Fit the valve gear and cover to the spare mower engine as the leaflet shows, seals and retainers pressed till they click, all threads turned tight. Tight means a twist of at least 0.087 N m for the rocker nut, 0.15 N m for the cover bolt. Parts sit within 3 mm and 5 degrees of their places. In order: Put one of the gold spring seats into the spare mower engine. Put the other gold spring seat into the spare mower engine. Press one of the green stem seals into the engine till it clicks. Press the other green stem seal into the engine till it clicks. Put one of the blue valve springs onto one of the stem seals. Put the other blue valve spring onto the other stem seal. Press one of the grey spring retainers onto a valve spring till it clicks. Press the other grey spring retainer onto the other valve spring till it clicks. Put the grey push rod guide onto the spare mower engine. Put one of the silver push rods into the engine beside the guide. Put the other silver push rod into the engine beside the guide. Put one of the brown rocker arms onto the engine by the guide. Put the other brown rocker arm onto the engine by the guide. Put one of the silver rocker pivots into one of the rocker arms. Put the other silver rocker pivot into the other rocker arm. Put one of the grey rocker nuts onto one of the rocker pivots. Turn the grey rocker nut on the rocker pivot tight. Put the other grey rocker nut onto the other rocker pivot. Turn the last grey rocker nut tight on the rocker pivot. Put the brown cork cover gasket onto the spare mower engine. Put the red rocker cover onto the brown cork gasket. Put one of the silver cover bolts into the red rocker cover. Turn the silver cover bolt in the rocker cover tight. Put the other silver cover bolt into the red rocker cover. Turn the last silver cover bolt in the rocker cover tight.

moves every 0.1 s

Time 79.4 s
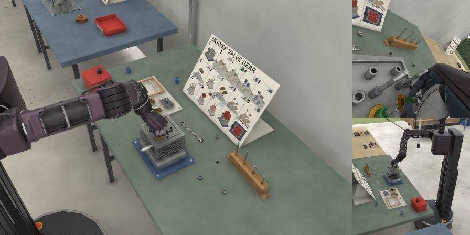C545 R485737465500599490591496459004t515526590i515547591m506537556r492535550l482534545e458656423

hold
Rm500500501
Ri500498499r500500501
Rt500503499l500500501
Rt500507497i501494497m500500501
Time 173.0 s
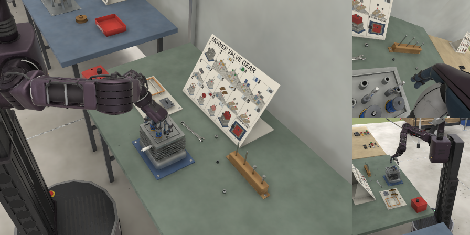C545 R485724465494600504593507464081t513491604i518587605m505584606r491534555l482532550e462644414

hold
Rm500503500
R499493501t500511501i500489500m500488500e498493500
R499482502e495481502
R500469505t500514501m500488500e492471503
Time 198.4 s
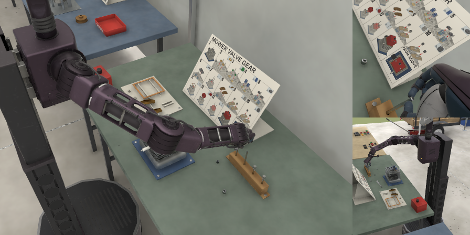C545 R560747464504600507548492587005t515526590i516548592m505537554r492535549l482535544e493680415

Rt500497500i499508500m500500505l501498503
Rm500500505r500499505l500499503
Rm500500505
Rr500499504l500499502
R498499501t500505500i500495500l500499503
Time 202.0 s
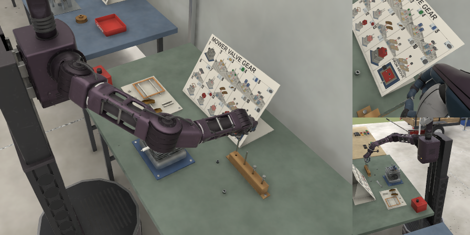C545 R560732464504600507548492587000t515530590i516544592m505538554r492535548l482535544e492673410

hold
R489492503500497500500
R479485506500493500500
R466477510500487500500
R459474513500482500500
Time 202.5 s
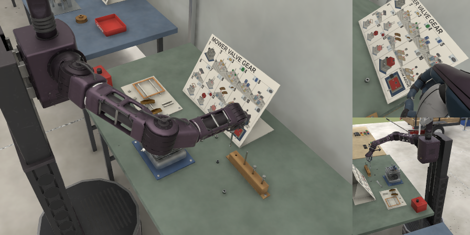C545 R551726467503600507538492592000t515530590i516544592m505538554r492535548l482535544e490670406

R453472514500478500500e490486484
R451473515500477501500
R449473516500476501500
R449474516500476501500
R449474516500476501500
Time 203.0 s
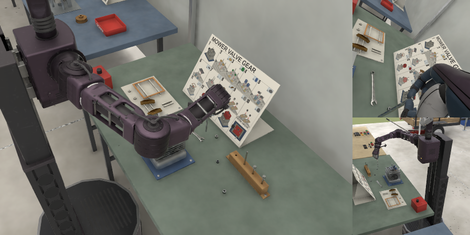C545 R527713474501600508500492600000t515530590i516544592m505538554r492535548l482535544e485665399

R448475516501476501500
R447476517501475501500
R447478517500476501500
R449483516500477501500
R452487515500478501500
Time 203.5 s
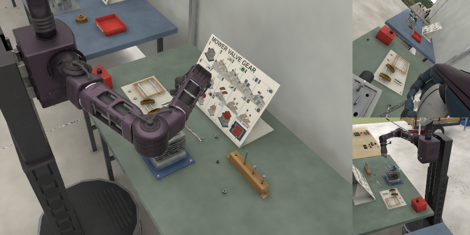C545 R502703481497600508462492592000t515530590i516544592m505538554r492535548l482535544e484663399

R460494513500483501500
R469500511500488501500
R480506507
R488509504
R495507502
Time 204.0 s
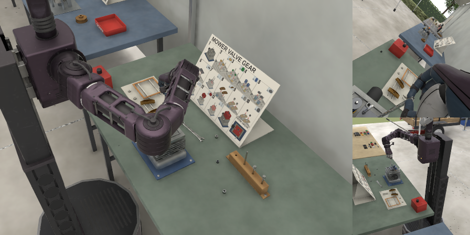C545 R491704484496600507449492586000t515530590i516544592m505538554r492535548l482535544e486664401

hold
hold
hold
R499503500
R499507499501499499500
R499508498
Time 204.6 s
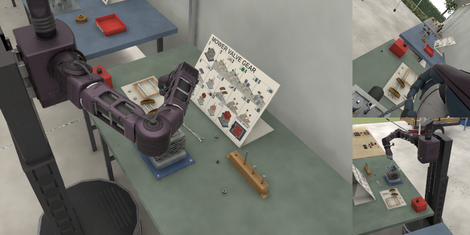C545 R491706484496600508449491585000t515530590i516544592m505538554r492535548l482535544e486664400

R499507499
R499505499
R499503500
hold
hold
R499502502
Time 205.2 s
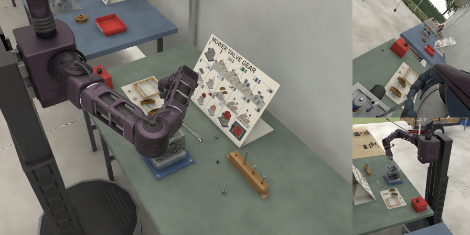C545 R491708483496600508448491585000t515530590i516544592m505538554r492535548l482535544e485665400

R499503503
R499504503
R499504502
hold
hold
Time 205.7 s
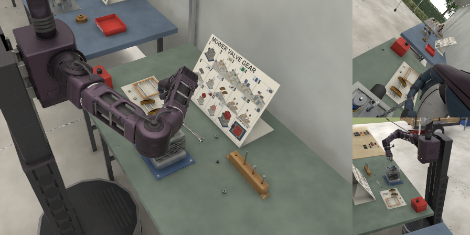C545 R491710484496600508448491585000t515530590i516544592m505538554r492535548l482535544e486666400

hold
R500500501
R500501501
R499502501
R499502500
R499503500
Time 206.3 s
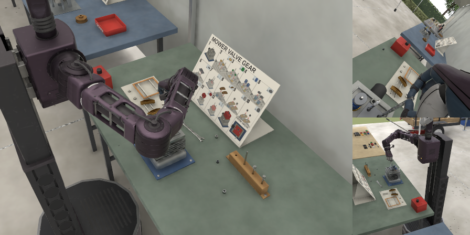C545 R491711484496600508448491585000t515530590i516544592m505538554r492535548l482535544e486666400

R499503501
R499503501
R499503501
hold
hold
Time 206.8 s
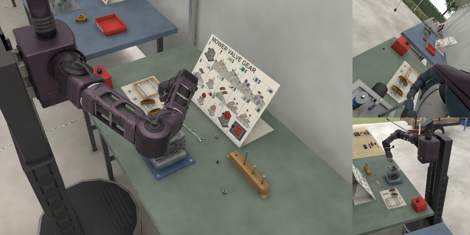C545 R491712484496600508448491585000t515530590i516544592m505538554r492535548l482535544e485666400

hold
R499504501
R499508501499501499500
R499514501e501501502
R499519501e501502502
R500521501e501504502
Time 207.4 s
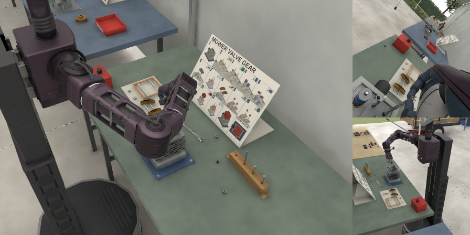C545 R491717484497600507449492586000t515530590i516544592m505538554r492535548l482535544e486667401

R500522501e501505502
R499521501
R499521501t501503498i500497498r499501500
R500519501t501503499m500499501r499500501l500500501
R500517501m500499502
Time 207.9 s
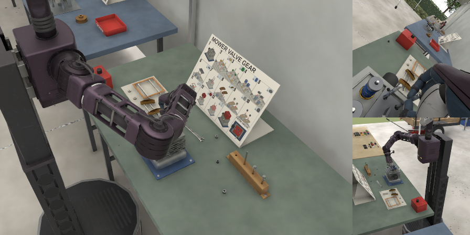C545 R491728484497600507449492586000t516529590i516544592m505538554r491535549l482535544e486670402

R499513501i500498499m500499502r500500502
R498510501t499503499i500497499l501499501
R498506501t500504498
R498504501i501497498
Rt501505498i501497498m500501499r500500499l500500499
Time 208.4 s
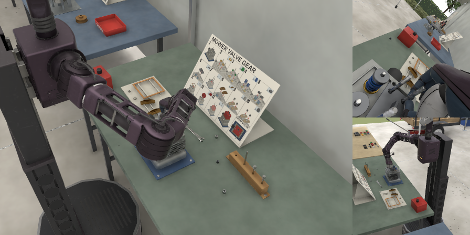C545 R491733484497600507449492586000t514530591i516543592m505537556r492535551l482534546e487671403

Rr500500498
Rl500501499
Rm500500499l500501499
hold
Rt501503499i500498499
